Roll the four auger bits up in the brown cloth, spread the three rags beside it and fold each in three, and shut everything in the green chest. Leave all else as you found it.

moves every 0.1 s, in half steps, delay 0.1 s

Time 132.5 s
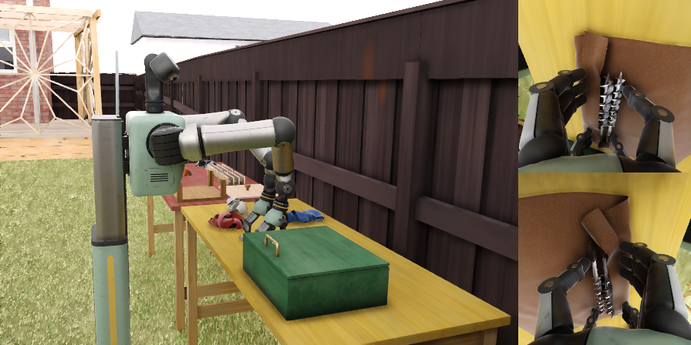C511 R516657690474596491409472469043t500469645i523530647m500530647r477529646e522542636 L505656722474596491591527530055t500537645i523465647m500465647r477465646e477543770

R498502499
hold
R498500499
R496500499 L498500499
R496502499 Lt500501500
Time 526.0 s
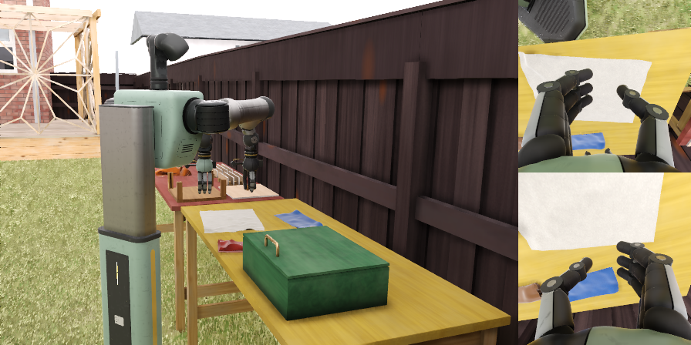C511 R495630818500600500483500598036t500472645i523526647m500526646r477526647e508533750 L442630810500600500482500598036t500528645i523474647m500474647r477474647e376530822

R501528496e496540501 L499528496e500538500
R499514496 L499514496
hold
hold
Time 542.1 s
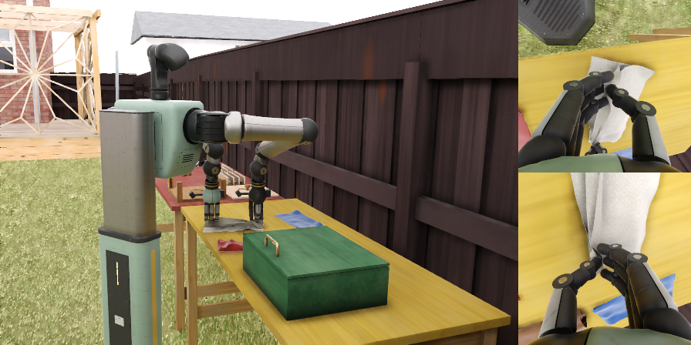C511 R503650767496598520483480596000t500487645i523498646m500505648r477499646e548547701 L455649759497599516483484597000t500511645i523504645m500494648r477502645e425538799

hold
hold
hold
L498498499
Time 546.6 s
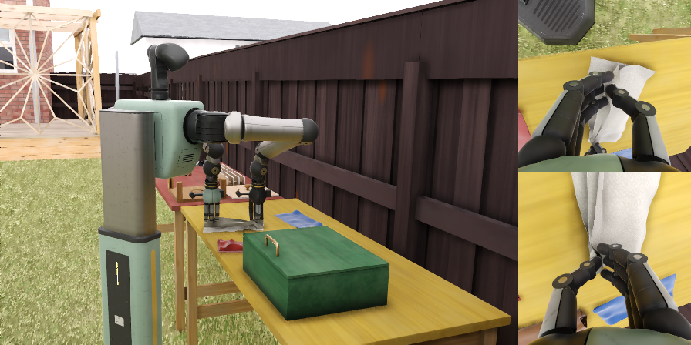C511 R503650767496598520483480596000t500487645i523498646m500505648r477499646e548547701 L455650759497599516483484597000t500510645i523504645m500494648r477502645e425539800

R500512494 L498512494
R500516492 L498514492
R500514492502500499500 L498514492
R498514492 L496516493
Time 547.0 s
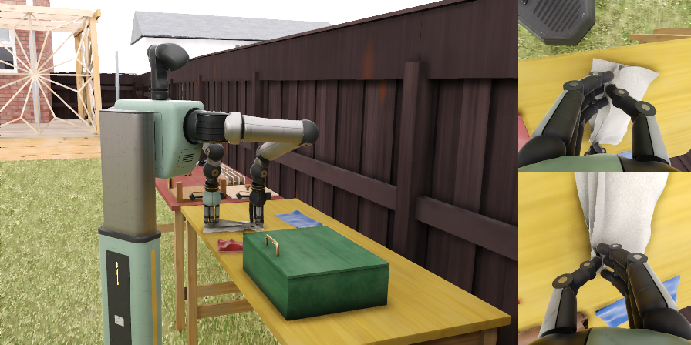C511 R504653766496598520483479596000t500487645i523498646m500505648r477499646e548549700 L455653757497599516483484597000t500510645i523504645m500494648r477502645e426541798

R498514492 L497516495
R499512496 L499512496
R499510498 L499510498
R498506499 L498508499
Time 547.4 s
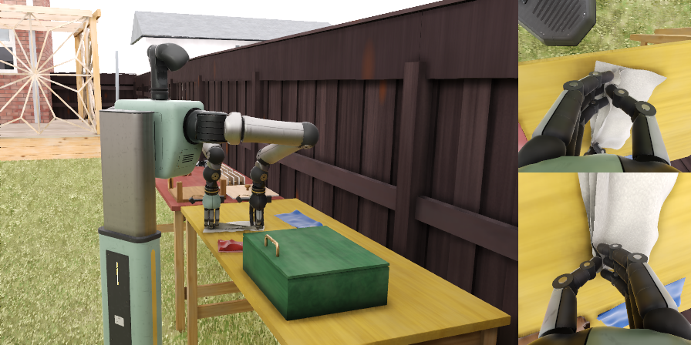C511 R504656765496598521483479596000t500487645i523498646m500505648r477499646e548551699 L455656757497599516483484597000t500510645i523504645m500494648r477502645e427544798

R498504499 L496506499
hold
hold
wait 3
R494498502
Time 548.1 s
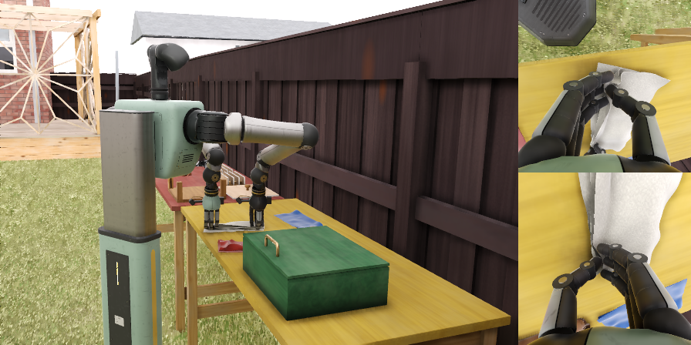C511 R504657765496598521483479596000t500487645i523498646m500505648r477499646e548552699 L455657757497599516483484597000t500510644i523504645m500494648r477502645e427544798

Re498494509
hold
hold
R498498499m500491496 L499498496
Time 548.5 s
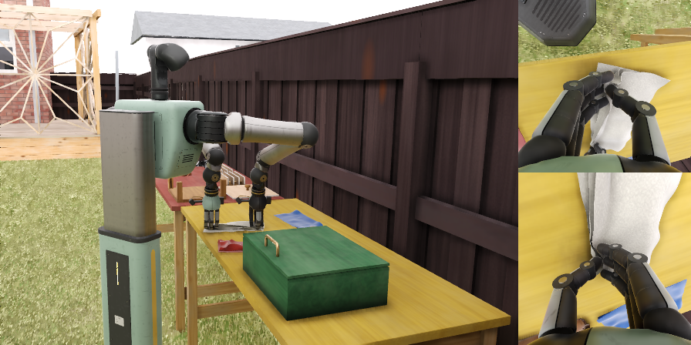C511 R503657765496598521483479596000t500487645i523498646m500505648r477499646e548551700 L455657757497599516483484597000t500510644i523504645m500494648r477502645e427544798

R499498496t500504497i500505500m500498497r500505500 L498498494t500498499i500493501m500502498r500494501
R498498494498500501500t500495499i500515501m500509498r500515501 L500500492t500507500i500482502m500491498r500485501
R498498492t500489500i500520501m500516499r500523501 L500500492498500499500t500514501i500478502m500484499r500481501
R499498490496500499500t500487500i500515500m500515499r500519501 L499498490496500499500t500515501i500484500m500485499
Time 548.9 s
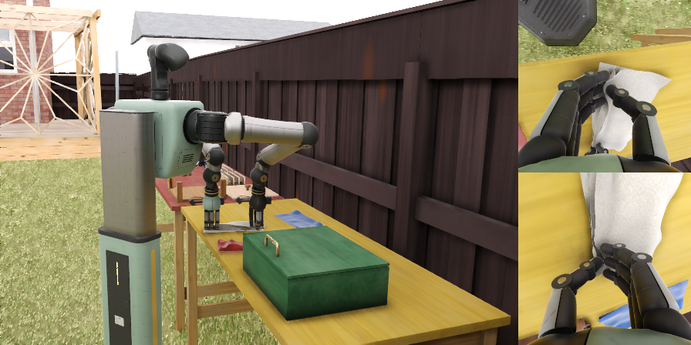C511 R503657764496598520483480596009t500485644i523509646m500511647r477510646e548551700 L455657755497599515483485597010t500515645i523490647m500488647r477491646e427545797

R501498487493500498500i500513500m500512500r500513500 L499498490496500499500t500510500i500487500m500489500r500486500
R499498488493500498500t500495500r500506500 L499498488496500499500t500505500i500492500
R499496488493500498500 L499496488496500499500
R500494485491500498500m500501500 L500496485496500499500
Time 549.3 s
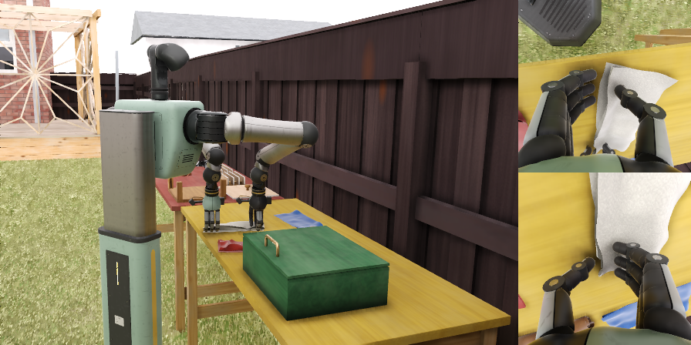C511 R504657761498599514483486597029t500476645i523522646m500523647r477523646e548550701 L456656753498599511482489598030t500525645i523478647m500477647r477478646e427545798

R501494487491500498500 L500494485495500497500r500499501
R499490488491500498500 L500490485493500498500e495490505
R497484490491500498500 L499486490494502500500e495486505
R498478494494500500500 L498478494
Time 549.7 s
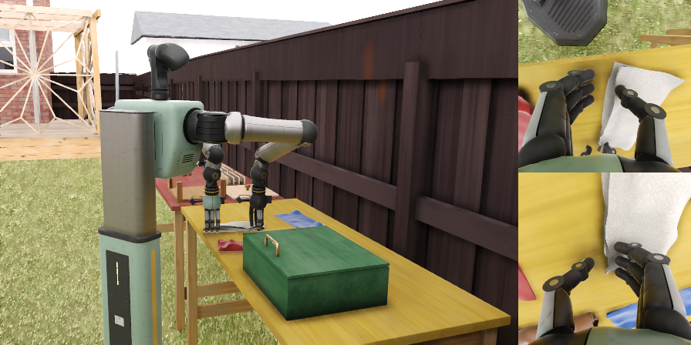C511 R504655759498600509483491598029t500476645i523522646m500523647r477523646e547548703 L456655750499600507483492598030t500525645i523477647m500477647r477477647e426543798

R498470499 L498470499498500499500
R495462505 L496462507
R494456516 L493456514
R492450525 L492452523
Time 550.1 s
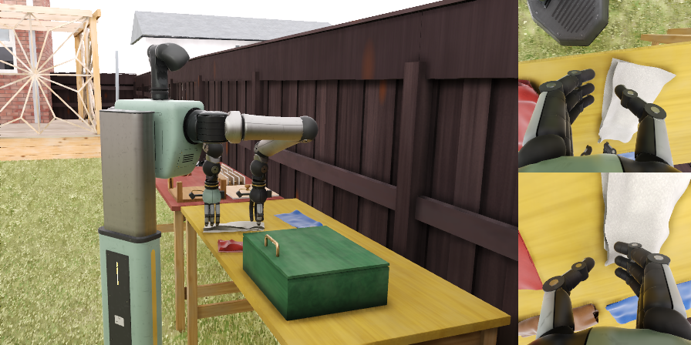C511 R504648760498600508483492598029t500476645i523522646m500523647r477523646e547544703 L456647751499600506483494598030t500525645i523477647m500477647r477477647e423538801

R492446533 L492448533
R490448542e486468533 L491450544
R488454549 L490454548
R492472531 L491472529
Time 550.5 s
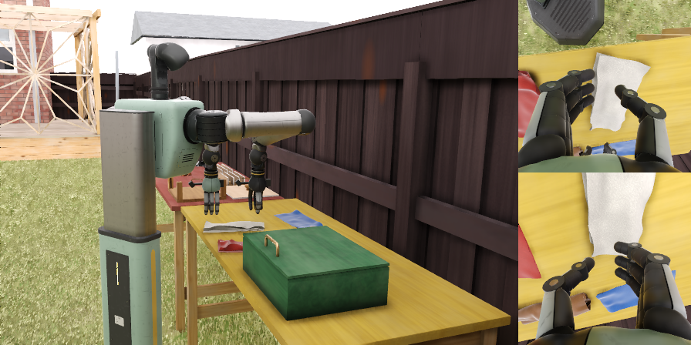C511 R503637769498600507482492598029t500476645i523522646m500523647r477523646e545538709 L455636760499600506483494598030t500525645i523477647m500477647r477477647e415530806

L494490510
hold
hold
hold
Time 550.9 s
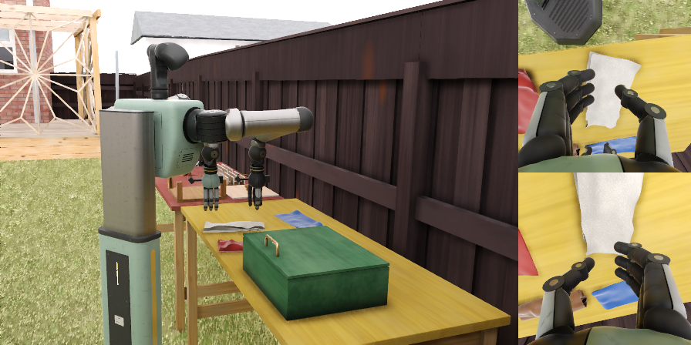C511 R503636770498600507483493598029t500476645i523522646m500523647r477523646e544537710 L454635762499600506483493598030t500525645i523477647m500477647r477477647e414529807

hold
R496490501 L496492501
R496478499e497478505 L498478499e500478500
R496462499e497462505 L498462499e501462498
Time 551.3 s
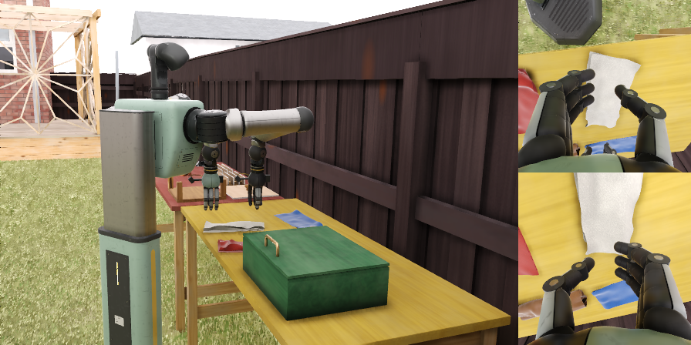C511 R503634770498600507483493598029t500476645i523522646m500523647r477523646e544535710 L454633762499600506483494598030t500525645i523477647m500477647r477477647e414527807

R498450499e497454505 L498452499e500454500
R498444499e499454502 L495446497e496452501
R498444501e499452502 L498444499e496452501
R498454499e499458504 L498454499e498458501
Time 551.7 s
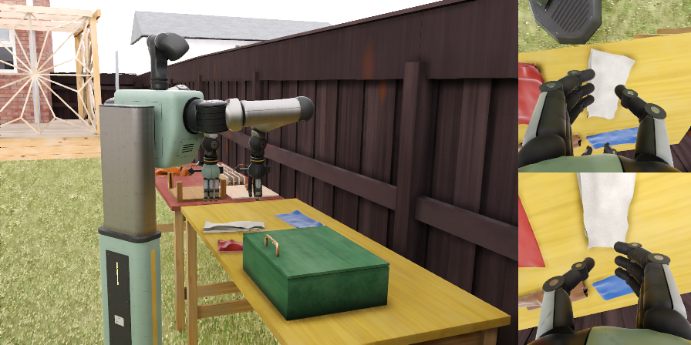C511 R503623770498600507483492598029t500476645i523522646m500523647r477523646e544525710 L454622762499600507483493598030t500525645i523477647m500477647r477477647e414516807

R498460499e497460505 L498460501e500460500
R498458499e497460505 L498458501e500460500
R496454499e499458504 L498454499e498458501
R496454499e499460504 L496456499e498458501
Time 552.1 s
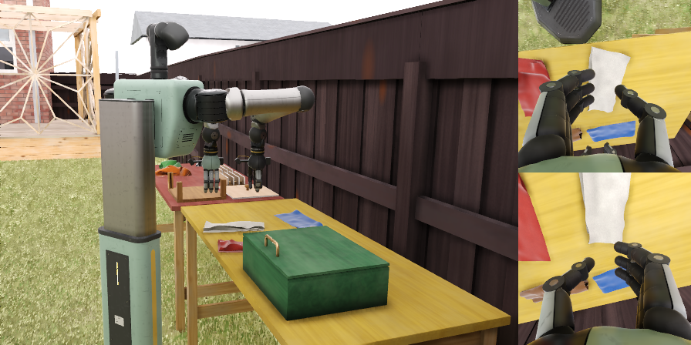C511 R503613770498600507483493598029t500476645i523522646m500523647r477523646e544515710 L454613762499600507483493598030t500525645i523477647m500477647r477477647e414507807

R498454499e499460504 L496456499e500458500
R498460499e497460505 L498460499e500460500
R498472499e498466507 L498472499e502470499
R498484499 L498486499
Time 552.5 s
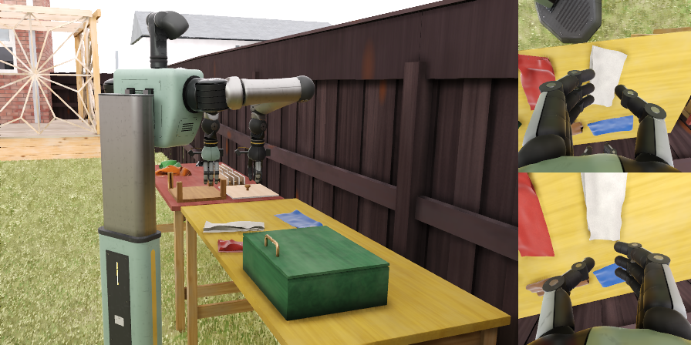C511 R502605770498600507483493598029t500476645i523522646m500523647r477523646e544507710 L454605762499600507483493598030t500525645i523477647m500477647r477477647e414498807

hold
R498500499
hold
hold
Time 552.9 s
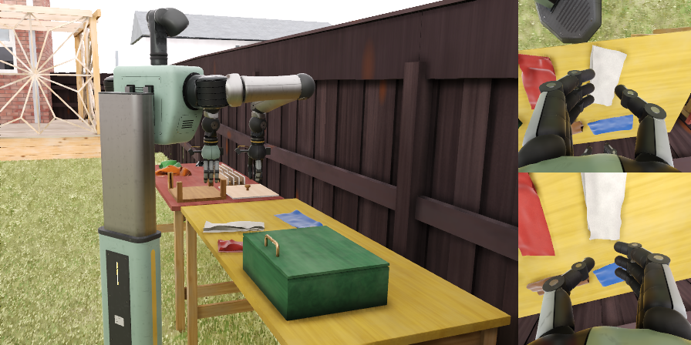C511 R503605770498600507483493598029t500476645i523522646m500523647r477523646e544506710 L454605762499600506483493598030t500525645i523477647m500477647r477477647e414498807

R491496496498486499500t500498500i500502500m500501500r500501500 L489492507500504500500i500499500
R486496493496472499500t500495500i500505500m500505500r500505500 L485486514500510500500t500504500i500496500m500496500r500496500
R481496492496464499500t500493500i500507500m500507500r500507500 L480484520500512500500t500505500i500495500m500495500r500495500
R480496493496464499500 L478482520500512500500
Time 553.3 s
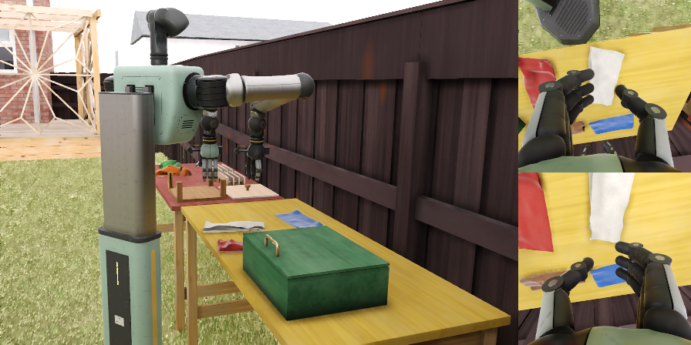C511 R501605769498600505466495594037t500472645i523526646m500527647r477527646e543506712 L452603764499600507489493599035t500527645i523474647m500474647r477474647e411496809

R479496491496466501500 L479480522500512500500
R476496488496464501500 L477480524498512501500
R476496488496464501500 L476480527500512500500
R476496488496464501500 L474478527500512500500
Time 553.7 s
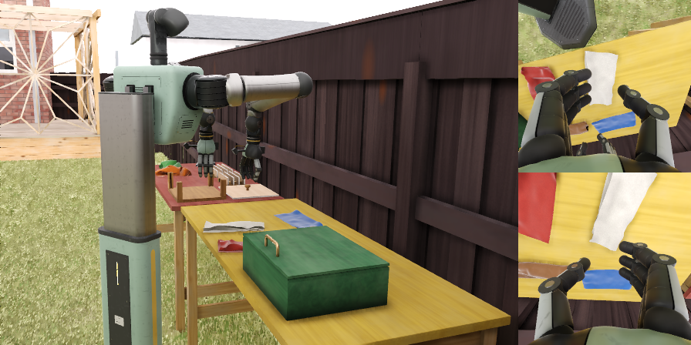C511 R496604767496600501442497581043t500469645i523530646m500530647r477530646e542505714 L448599770500600506498494600040t500529645i523472647m500472647r477472647e403492812

R474496486497466503500e493490512 L472476528500512500500
R472496487497466503500 L473476530500512500500
R472496487499464502500 L471474532500512500500
R472496487497466503500 L471474532499512502500
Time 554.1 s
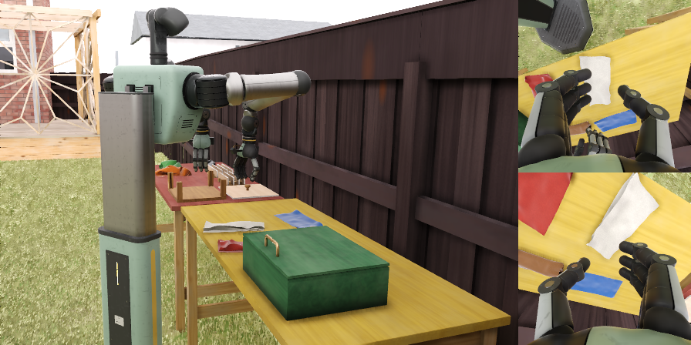C511 R491604764494600498423497563044t500469645i523530646m500530647r477530646e541503717 L442594777501600506507494600040t500530645i523472647m500472647r477472647e393488815

R472496487497466503500 L471474532501512502500
R469496485497464503500 L469474533500512500500
R471496485499466502500 L469472533500512500500e444478506
R469496485499466504500 L469472533500512500500e447476502
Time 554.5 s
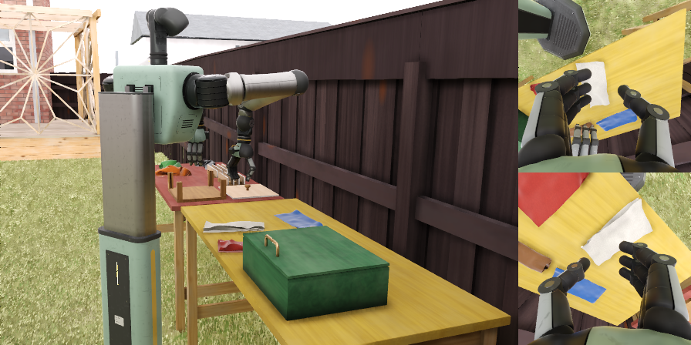C511 R485603761493600494409496541044t500469645i523530646m500530647r477530646e539503720 L436588785501600506516494598040t500530645i523472647m500472647r477472647e381484817

R469496483497464505500 L469472533500512500500e445484502
R468496481497464505500 L470472535500512500500e443490503
R471496485497466505500 L472472534498512501500e444490500
R469496485498466507500 L472474534500512500500
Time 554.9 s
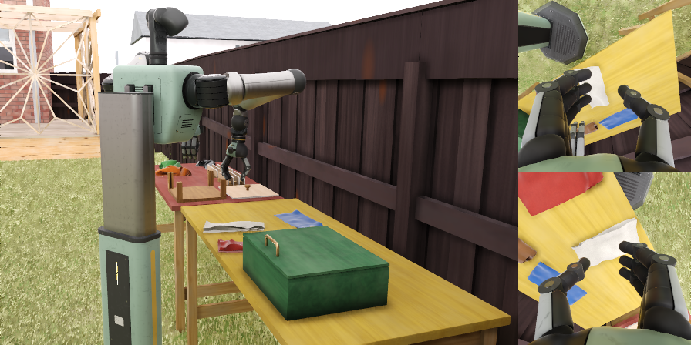C511 R478603758492599490401493516044t500469645i523530646m500530647r477530646e536502723 L430582793502600505525495597040t500530645i523472647m500472647r477472647e368480818

R469496483500466506500 L471474532500512500500
R471496483500464506500 L471472532500512500500
R471496483498464507500e484494519 L473474530500512500500
R471496485498466507500 L475476529500512500500
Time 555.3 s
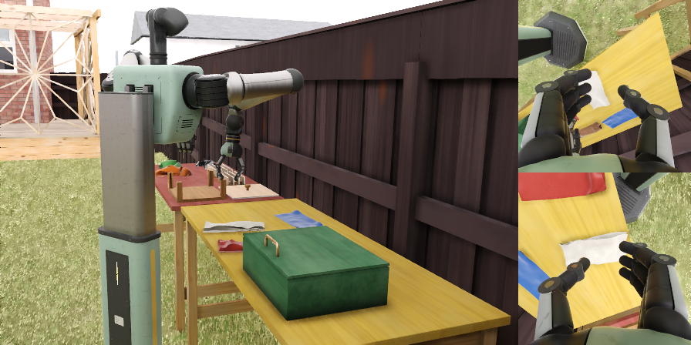C511 R472602755490599487401488489044t500469645i523530646m500530647r477530646e534501726 L424577800502600505534495594040t500530645i523472647m500472647r477472647e356479817

R473498484500466506500 L474478527501512502500
R473498484500466506500 L476478527501512502500e468484488
R473496484500466508500 L479478524500512500500e472472480
R473496484500466508500 L479478524500512500500e473478484
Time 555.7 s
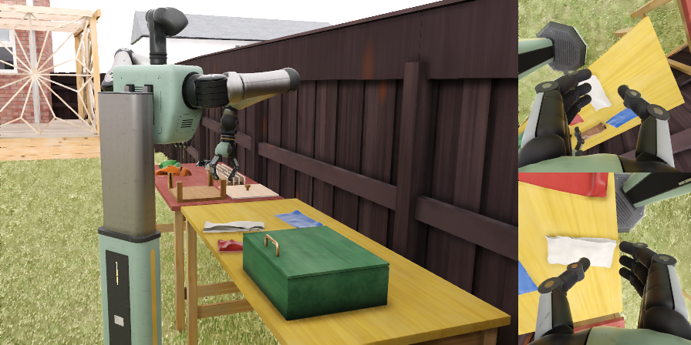C511 R466602752488598483408483464044t500469645i523530646m500530647r477530646e532501729 L419572807502600505543495590040t500530645i523472647m500472647r477472647e349476814

R476496486498466509500 L481480522500512500500
R478498487498466509500 L482482519500510500500
R478498487500466508500 L484484519500512500500
R480498489500466508500 L487488514500512500500
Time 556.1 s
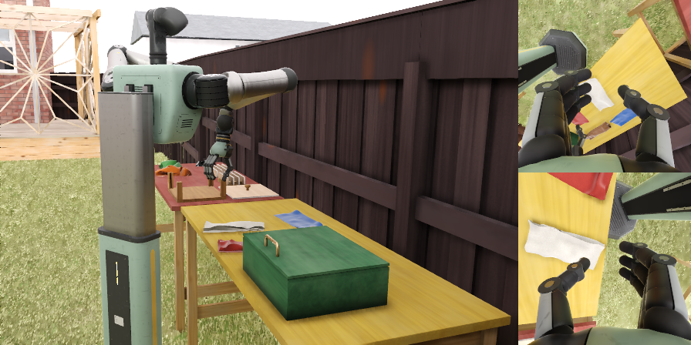C511 R461601750487597480421477442044t500469645i523530646m500530647r477530646e529501732 L415568812503600504551495586040t500530645i523472647m500472647r477472647e343475812

R482498488501466510500 L493492506
R482498488501466510500
R485496489501466510500e490492509
R487496491501468510500 L501498496
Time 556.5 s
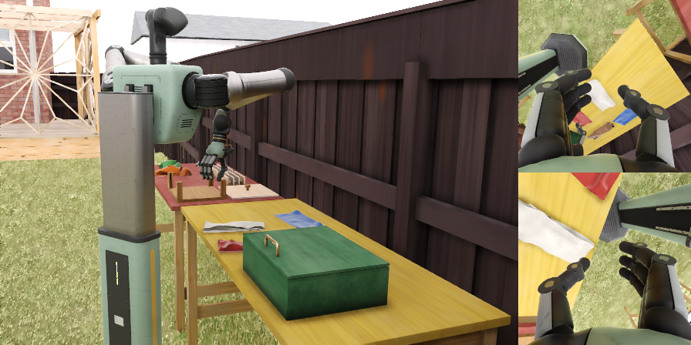C511 R457601748486596476441472424044t500469645i523530646m500530647r477530646e527500734 L414568813503600504553495585040t500530645i523472647m500472647r477472647e341475811

R492498494500480506500
hold
R501500496
hold
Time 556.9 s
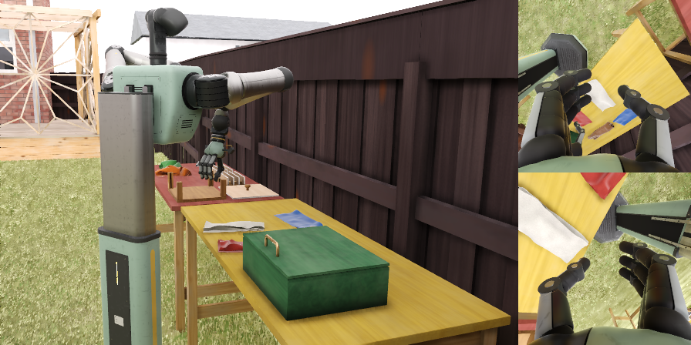C511 R456601747485596475448471419044t500469645i523530646m500530647r477530646e526500735 L414568813503600504553495585040t500530645i523472647m500472647r477472647e341475811

hold
hold
L501498496
R503498495 L503498495
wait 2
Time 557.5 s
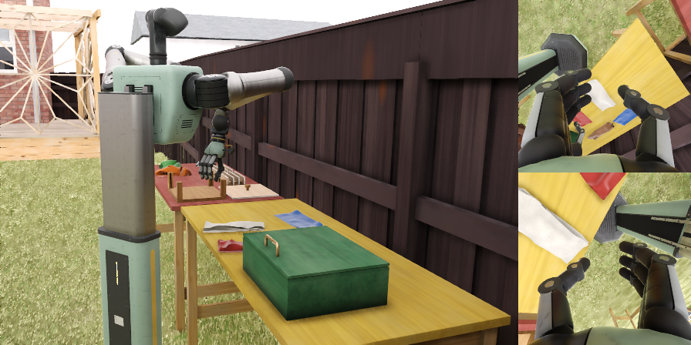C511 R456601747485596475448471420044t500469645i523530646m500530647r477530646e527500734 L414568813503600504553495585040t500530645i523472647m500472647r477472647e342475811

hold
B499498498
R499500498 B498492493
B495483485
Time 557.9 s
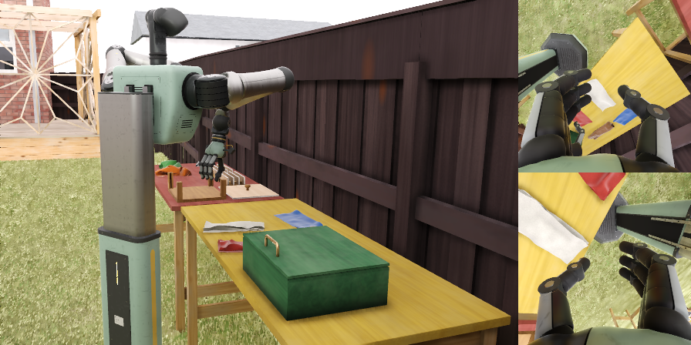C511 R457601746485596475447471420044t500469645i523530646m500530647r477530646e528500732 L416568812503600504554495584040t500530645i523472647m500472647r477472647e343475811

B492473476
L511494487502500501500 B490465469
B487457461
B485452456
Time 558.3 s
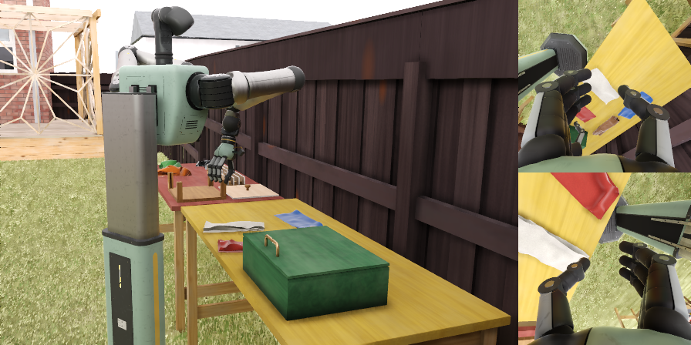C511 R473601729483596476440471425044t500469645i523530646m500530647r477530646e542500709 L438568799503600504561495579040t500530645i523472647m500472647r477472647e365474805

B483446451
B481441446
B479438443
B478434439
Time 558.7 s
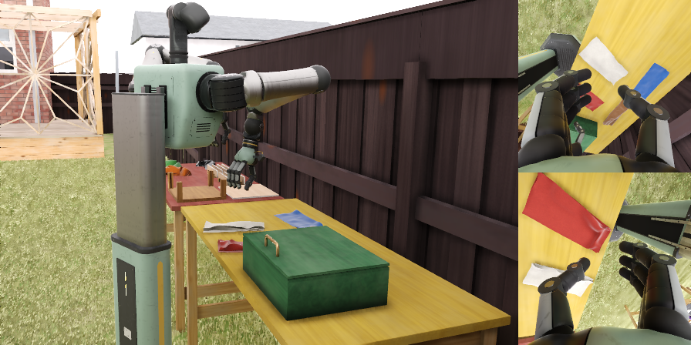C511 R494601698479596479429471436044t500469645i523530646m500530647r477530646e559500668 L470568772504600504573495568040t500530645i523472647m500472647r477472647e400475789

B478434439
B478435440
B479436442
B480438444
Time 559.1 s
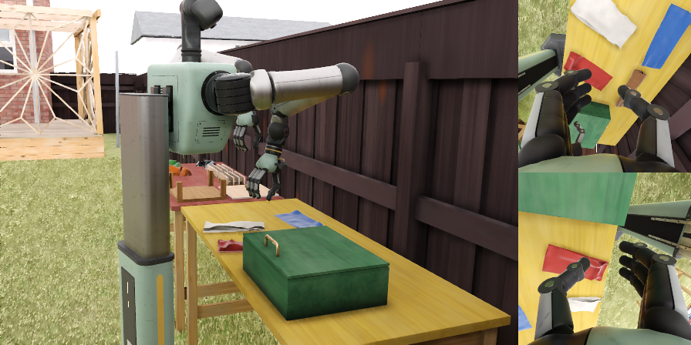C511 R513601657475596484419471449044t500469645i523530646m500530647r477530646e570500617 L503567735504600503584495554040t500530645i523472647m500472647r477472647e436475765

B481443447
B483449452
B486453457
B488460464
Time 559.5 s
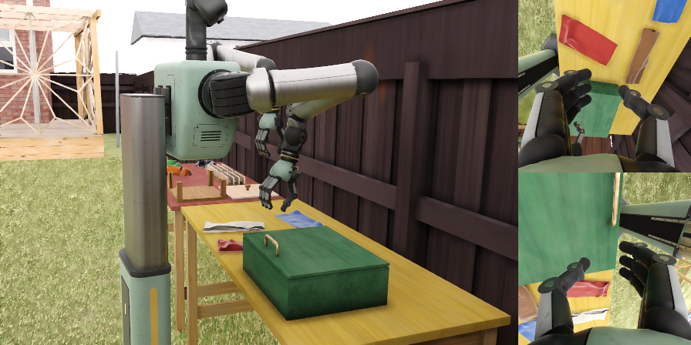C511 R522601623473596488412471462044t500469645i523530646m500530647r477530646e573500574 L523567701505600503591495541040t500530645i523472647m500472647r477472647e462475741

B491469472
B493477479
B496486487
hold
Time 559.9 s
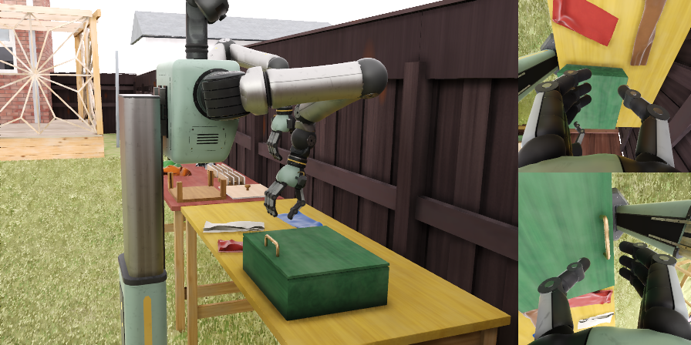C511 R524601607473596490410471468044t500469645i523530646m500530647r477530646e572500555 L531567684505600503594495535040t500530645i523472647m500472647r477472647e472475729

hold
hold
hold
hold
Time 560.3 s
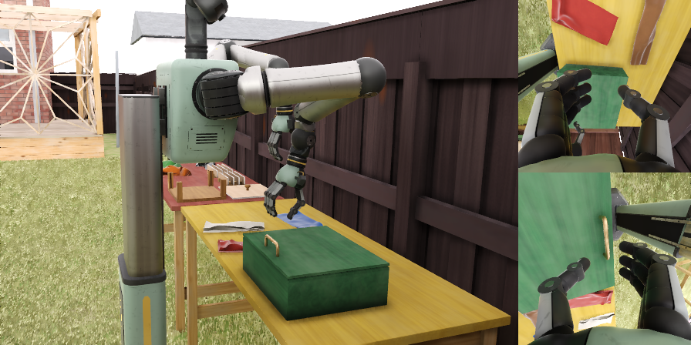C511 R524601609473596489410471468044t500469645i523530646m500530647r477530646e572500555 L531568686505600502594495535040t500530645i523472647m500472647r477472647e472475729

hold
hold
hold
hold
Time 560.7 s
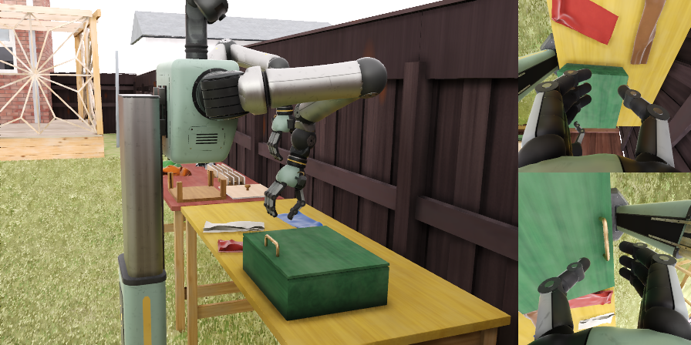C511 R524601607473596489410471468044t500469645i523530646m500530647r477530646e572500555 L531567685505600502594495535040t500530645i523472647m500472647r477472647e472475729

R493510498501500498500t500502500i500499500m500498500r500498500
R488522493502500493500t500505500i500496500m500495500r500495500
R485526491504500491500t500501500i500500501m500499500r500500501
R485524491504500493500t500507499i500497500m500497500r500497500
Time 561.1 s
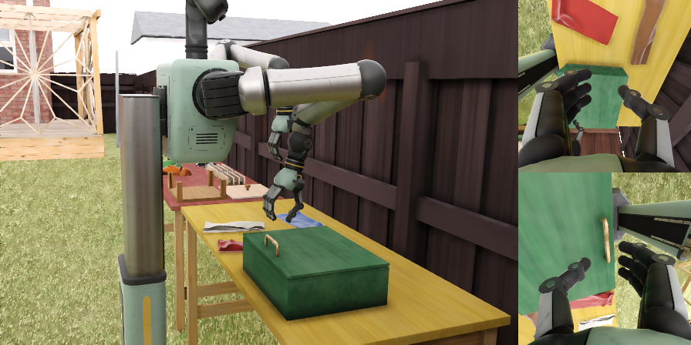C511 R522605607477597491409476467038t500471645i523528647m500527647r477528647e572502557 L531568685505600502594495535040t500530645i523472647m500472647r477472647e472475729

R486526493504500493500t500501500i500499500r500499500
R486526493504500493500t500503500i500498500r500497500
R486526493504500493500t500510498i500494499m500494499r500493499
R488524493504500491500t500501500i500499500m500499500r500499500
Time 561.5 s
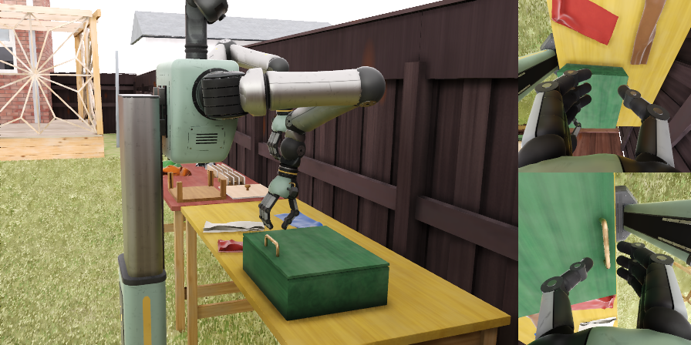C511 R520611606482598493408481467032t500475644i523526646m500525646r477525647e572507559 L531568685505600502594495535040t500530645i523472647m500472647r477472647e472475729

R488524493504500491500t500498500i500499500
R488526493502500493500
R490526494501500496500t500497501
R493524496
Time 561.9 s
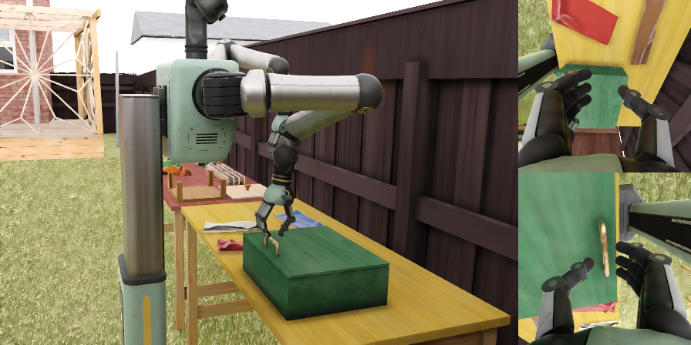C511 R518616605487599495407486466033t500474644i523525646m500524646r477525647e572511562 L531568685505600502594495535040t500530645i523472647m500472647r477472647e472475729

R495526495
R495526495
R495524497
R495522497
